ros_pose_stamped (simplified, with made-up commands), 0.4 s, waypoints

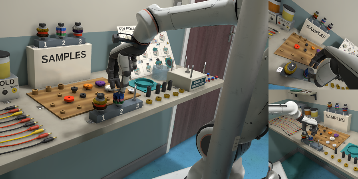R 479 113 105, 0 0 -100, 100 2 0, 30, tips 22 40 177, 34 91 178, 9 91 178, -14 61 80, -31 59 72. Base. Camera -360 558 463, 80 -49 -36, -49 -87 10
pose: {position: {x: 0.4795, y: 0.1132, z: 0.1053}, orientation: {x: -0.698, y: -0.716, z: 0.002, w: 0.001}}
gripper: {position: 0.0302}
thumb: {thumb_x: 0.0215, thumb_y: 0.0397, thumb_z: 0.1768}
index: {index_x: 0.0344, index_y: 0.0910, index_z: 0.1782}
middle: {middle_x: 0.0091, middle_y: 0.0915, middle_z: 0.1780}
ring: {ring_x: -0.0141, ring_y: 0.0609, ring_z: 0.0797}
little: {little_x: -0.0310, little_y: 0.0590, little_z: 0.0722}
base: {forward: 0.0000, left: 0.0000, turn_left: 0.000}

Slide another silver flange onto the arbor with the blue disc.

pose: {position: {x: 0.5468, y: 0.1453, z: 0.1132}, orientation: {x: -0.727, y: -0.687, z: 0.002, w: 0.001}}
gripper: {position: 0.0346}
thumb: {thumb_x: 0.0216, thumb_y: 0.0385, thumb_z: 0.1768}
index: {index_x: 0.0344, index_y: 0.0938, index_z: 0.1783}
middle: {middle_x: 0.0090, middle_y: 0.0943, middle_z: 0.1780}
ring: {ring_x: -0.0141, ring_y: 0.0579, ring_z: 0.0831}
little: {little_x: -0.0305, little_y: 0.0570, little_z: 0.0762}
